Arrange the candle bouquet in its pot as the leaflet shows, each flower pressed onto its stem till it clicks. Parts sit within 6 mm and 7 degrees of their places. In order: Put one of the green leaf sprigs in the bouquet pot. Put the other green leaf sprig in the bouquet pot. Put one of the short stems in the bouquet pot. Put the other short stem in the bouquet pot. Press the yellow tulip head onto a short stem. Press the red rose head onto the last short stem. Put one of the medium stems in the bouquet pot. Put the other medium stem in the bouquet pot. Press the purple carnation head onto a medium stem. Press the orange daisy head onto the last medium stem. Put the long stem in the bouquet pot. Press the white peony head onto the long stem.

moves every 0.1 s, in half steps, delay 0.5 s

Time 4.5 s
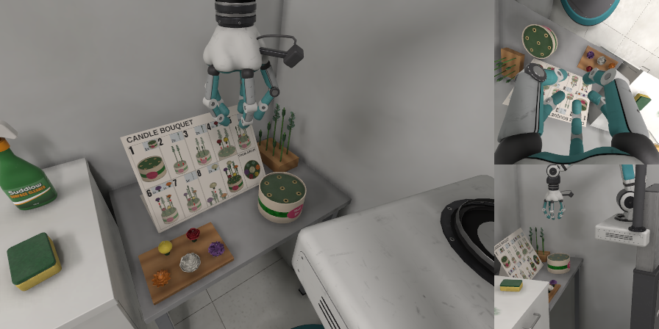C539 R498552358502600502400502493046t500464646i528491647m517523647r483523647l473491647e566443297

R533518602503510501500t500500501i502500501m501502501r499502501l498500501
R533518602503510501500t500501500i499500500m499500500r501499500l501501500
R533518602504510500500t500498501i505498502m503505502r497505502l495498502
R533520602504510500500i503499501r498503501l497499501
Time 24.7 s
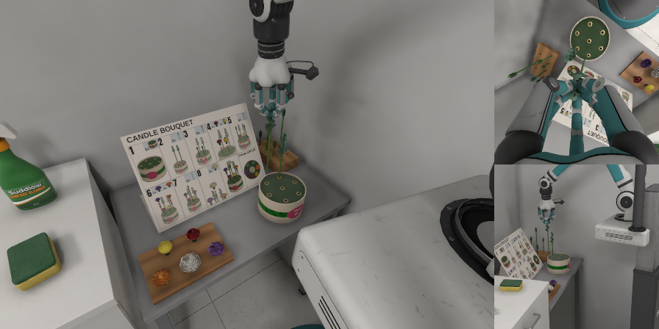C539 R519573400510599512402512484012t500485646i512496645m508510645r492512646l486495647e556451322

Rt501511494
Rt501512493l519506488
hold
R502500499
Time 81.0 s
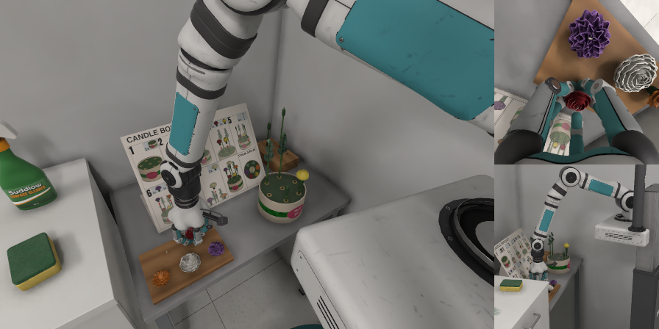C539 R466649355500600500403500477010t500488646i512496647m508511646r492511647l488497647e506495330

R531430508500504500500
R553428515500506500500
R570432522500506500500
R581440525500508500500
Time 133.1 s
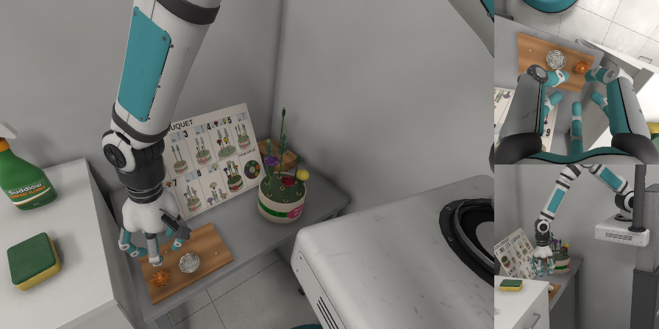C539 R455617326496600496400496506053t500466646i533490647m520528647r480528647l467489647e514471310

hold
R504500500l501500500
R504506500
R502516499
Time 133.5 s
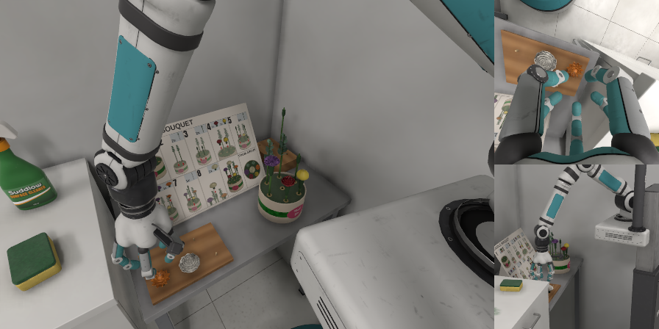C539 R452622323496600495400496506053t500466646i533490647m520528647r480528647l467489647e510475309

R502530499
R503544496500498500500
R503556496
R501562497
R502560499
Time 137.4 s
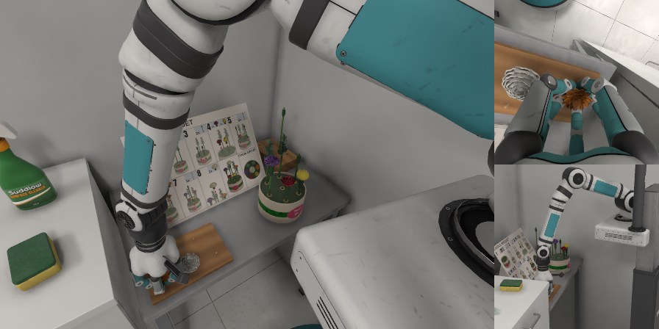C539 R452648323496600495400496505010t500485644i512496646m507510645r493509645l488495646e499495313

R573432541499504498500
R579436544501504497500
R581440548501506497500
R580442551501506497500t500505497i484507489l516509488
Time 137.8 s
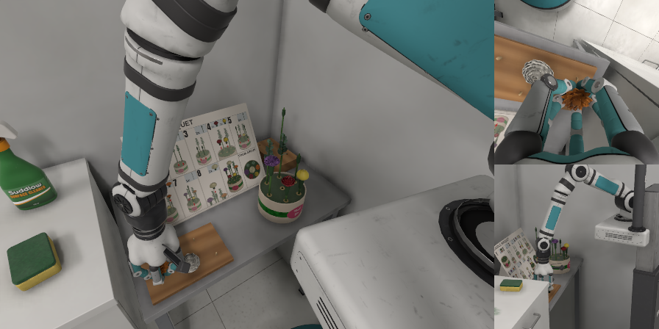C539 R454637324495600495400495505010t500485644i512496646m507510645r493509645l488496646e503486312

R580444553501508497500
R581446555504508498500
R581448557504508498500
R580450558501508497500
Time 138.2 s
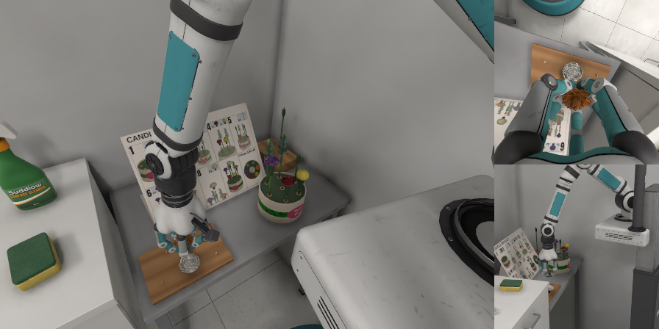C539 R469623333496600495400496508010t500485644i512496646m507510645r493509645l488496646e515472315

R579452560501508497500
R580452562503508496500
R580454562503508496500
R579456565501508497500
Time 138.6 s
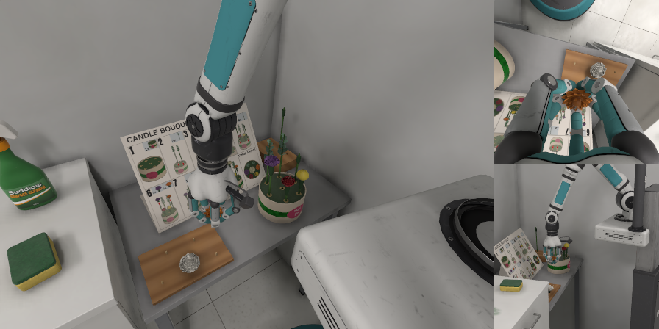C539 R486612345496600497401496514010t500485644i512496645m507510645r493509645l488496646e529462318

R578458568501508497500
R577460570503508496500m489488490r510488491l517508489
R575462571503508496500
R576466573503508496500
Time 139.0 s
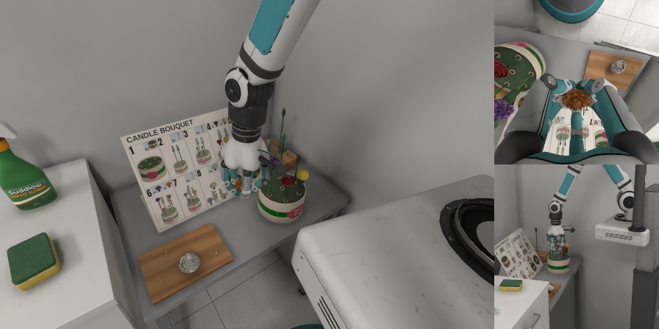C539 R503601358497600497402498519010t500485644i512496645m507510645r493510645l488497646e543454320

R576470577502506499500
R574478577502506499500
R571488576501506497500
R562502567503506496500
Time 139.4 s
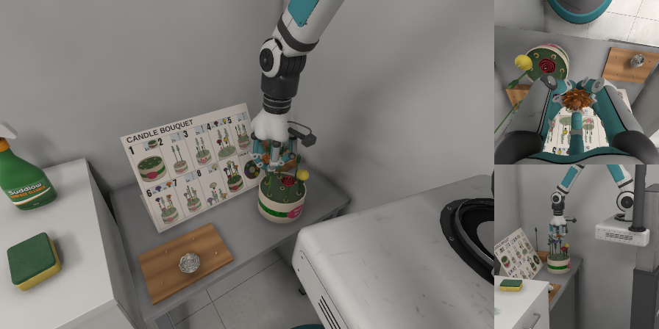C539 R519593372498600498403499525010t500485644i512496645m507510645r493510645l488497646e554451320

R547518552i484508489m490488490l518509488
R531526533
R515526517
R505518506
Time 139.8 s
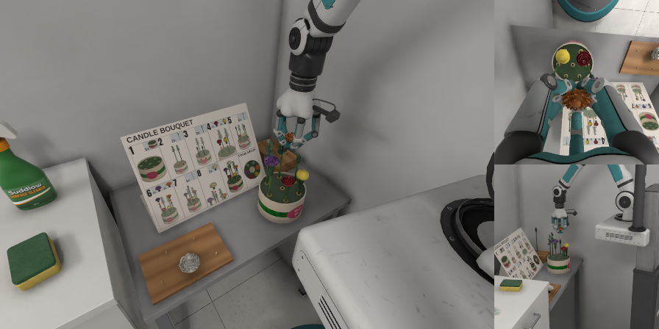C539 R534588389499600499405499530010t500485644i512496645m507510645r493510646l488496646e561450324

R502508499
hold
hold
hold
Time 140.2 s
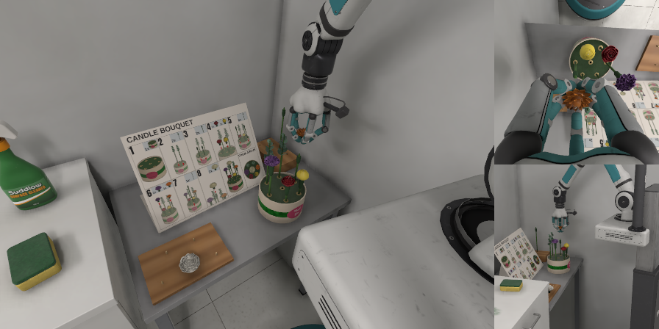C539 R543592399500600500405500532010t500485644i512497645m507510645r493510646l488497646e563454331

R502502499
R502506499
R502508499
R502508499
R502508499
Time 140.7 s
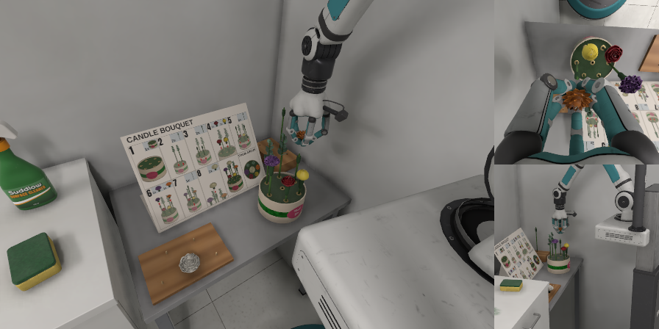C539 R543594399500600500405500532010t500485644i512497645m507511645r493510646l488497646e563455333

R499510498
R499510498
R500510500
R502510499
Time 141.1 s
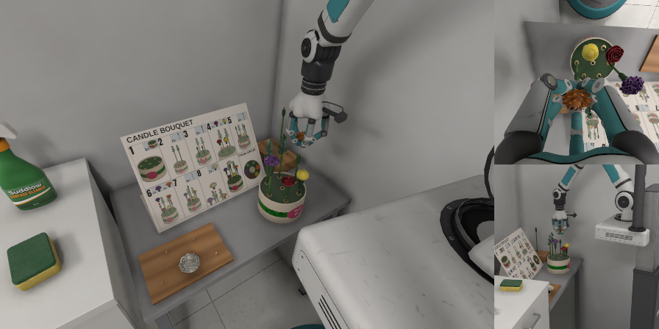C539 R543595399500600500405500532010t500485644i512497645m507511645r493510646l488497646e563456334

R502510499
R501508497
R501508497t500504498r510488491
R502510499
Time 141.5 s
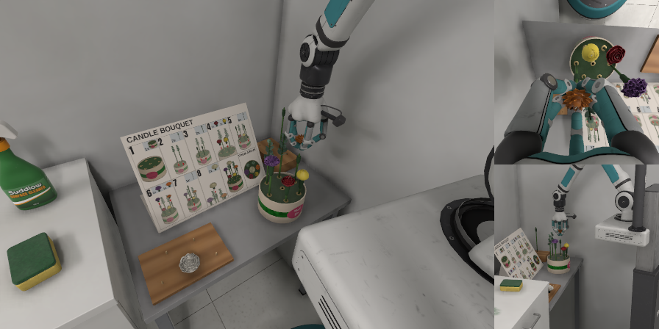C539 R543597399500600500405500532010t500485644i512497645m507511645r493510646l488497646e562457336

R502510499
R502510499
R502508499
R502508499
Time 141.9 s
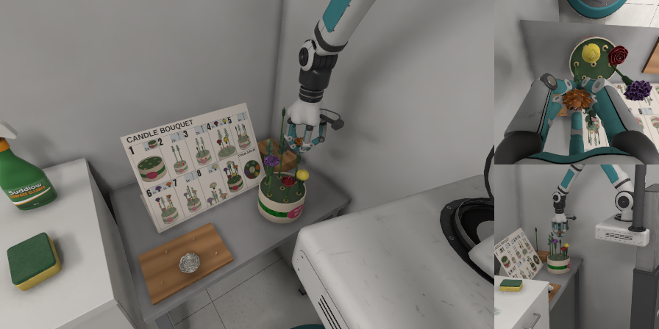C539 R542600399500600500405500532010t500485644i512497645m507511645r493510646l488497646e561458337

R502510499
R504510498
R504508498i485508489m489488490r510488490l518509487
R504508498
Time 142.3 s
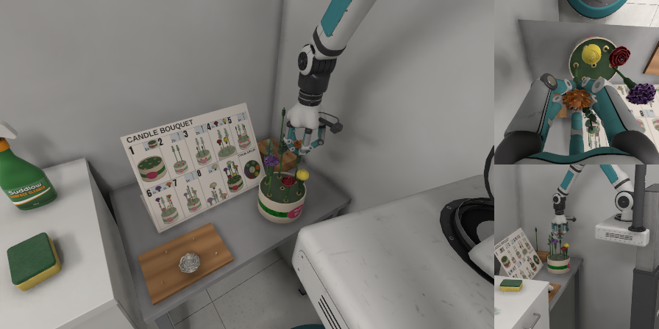C539 R542602399500600500405500532011t500485644i512497645m507510645r493510646l488497646e561459339

R501508497
R502510499i485508490m490489492r510488491
R502510499
R504512498t500503499
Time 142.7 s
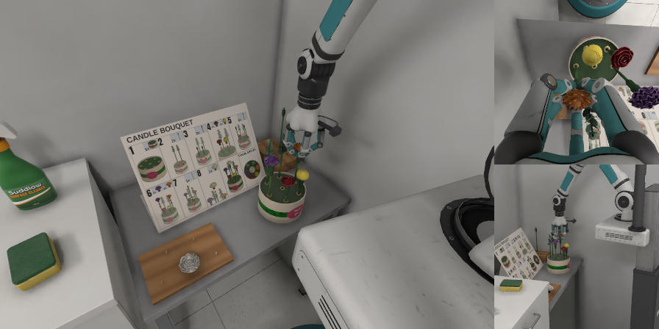C539 R542604399500600500405500532010t500485644i512497645m507510645r493510646l488497646e560460340

R503514496m489488491
R502498499
R502492499
Rt500504498i484508489r511487490
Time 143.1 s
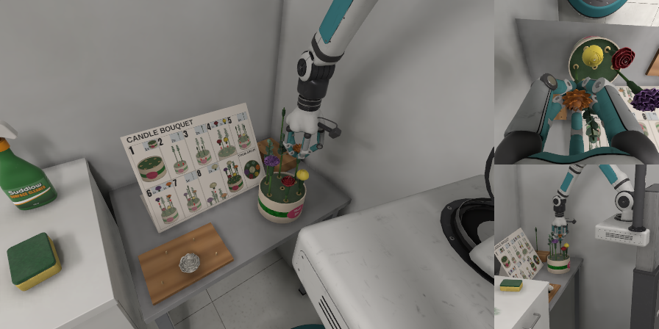C539 R542605399500600500405500532010t500485643i512497645m507511645r493510645l488498646e560461341

hold
Rr510488490
hold
Rt500503498i486507491m490490492r509490492l516507489
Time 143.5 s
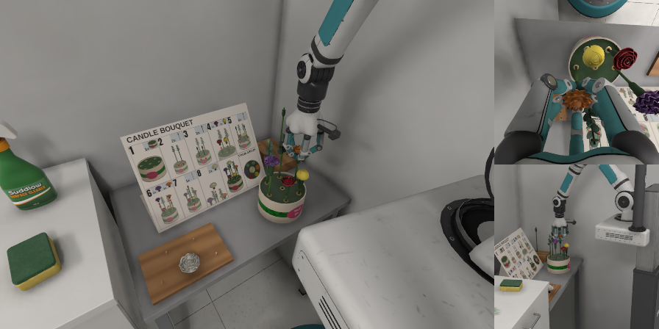C539 R542606400500600500405500532011t500485644i512497645m507511645r493510645l488498645e560461342

R501498497t500501499i494503497m496496497r504496497l507503496
Rt500499500i501500500m500500501r500500501l499500500
Rm501500500r500501500
Rt500499500m500500499
Rt500499500i501500500m500500499r500500499l500500499
Rt500498500i502500499m501502499r499501499l498500499
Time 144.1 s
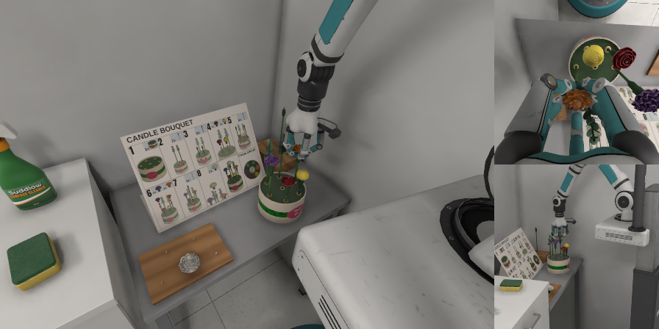C539 R542606399500600500405500532011t500485644i512497645m507511645r493510645l488498646e560461341

Rt500493501i508497500m505506500r495506500l492498500
Rt500489501i512495500m508511500r491511500l486495500
Rt500486502i514494501m509512501r490512501l485494501
Rt500488501i512495501m508510501r492511501l488495501
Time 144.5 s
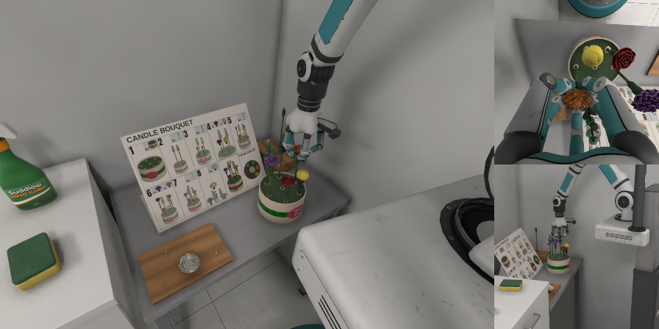C539 R542606399500600500405500532015t500483644i514497646m508512646r492512646l486497646e560461341

Rt500493501i508497501r495507501
hold
Rt500500501l499499500
R504498498
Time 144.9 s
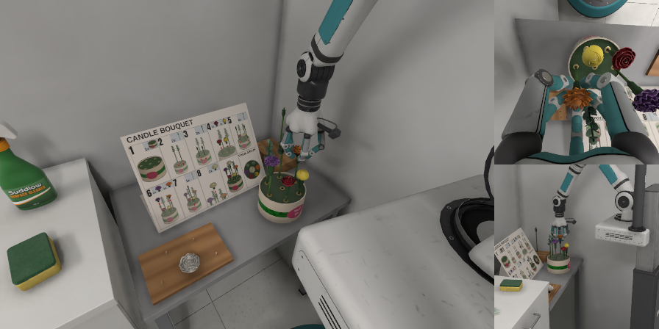C539 R542606399500600500405500532032t500474645i522494645m513519646r487519646l477494645e560461341

R504490498t500501500
R502480499
R502464499
R504452498
R503434501
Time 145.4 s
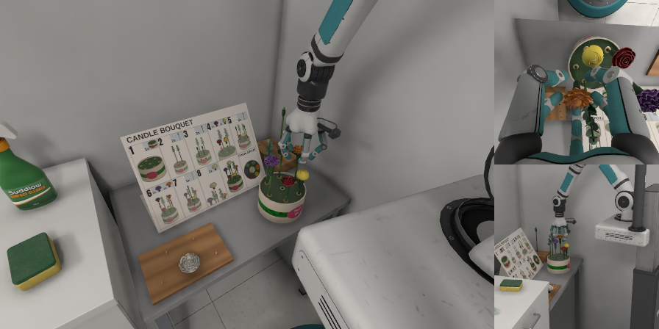C539 R542606399500600500405500532052t500465647i532490646m520527647r480527647l468490646e560461341

R502422508500502500500
R498426535
R495444568502502499500
R494464591502502499500
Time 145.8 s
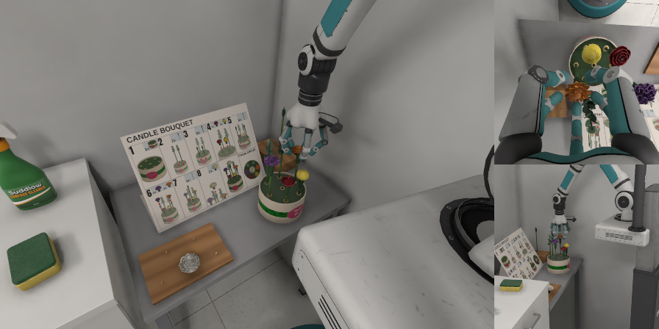C539 R542601399500600500405500532052t500466646i532490646m520527647r480528647l468490646e561459339

R493476599504504500500
R494484600504504500500
R493486599506504499500
R493490599506504499500
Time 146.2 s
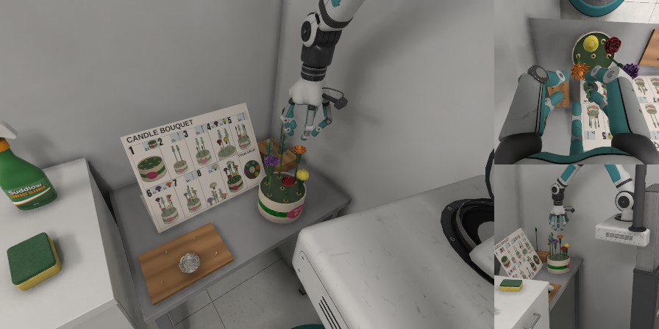C539 R542586404500600501406500533052t500466646i532490646m520527647r480528647l468490646e563454332

R493492599506504499500
R494494596506504499500
R494494591
R495494577504502500500
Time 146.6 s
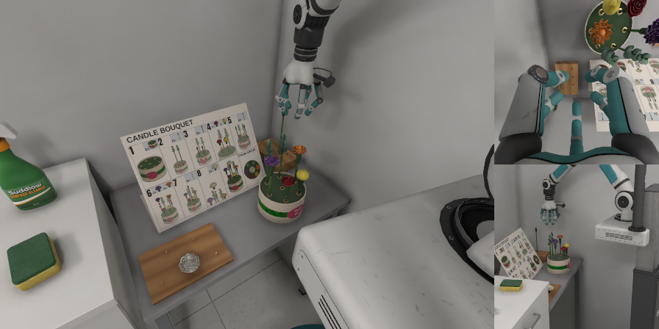C539 R540581426501600503406500535052t500466646i532490646m520527647r480528647l468490646e562460341

R496496561504502500500
R497496542
R499498528
R501498515
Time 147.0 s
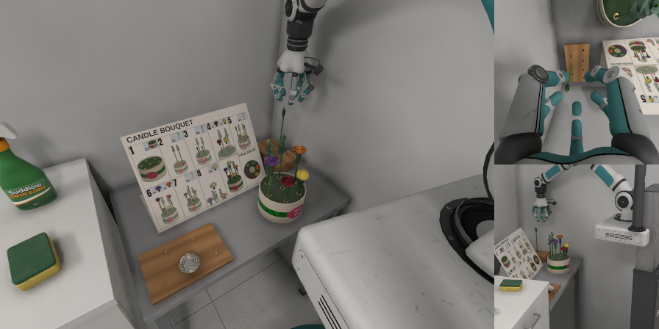C539 R538580447502600506407499538052t500466646i532490646m520527647r480528647l468490646e560471352

hold
hold
hold
R502508499t500502500i498500500m498498500r502497500l502501500
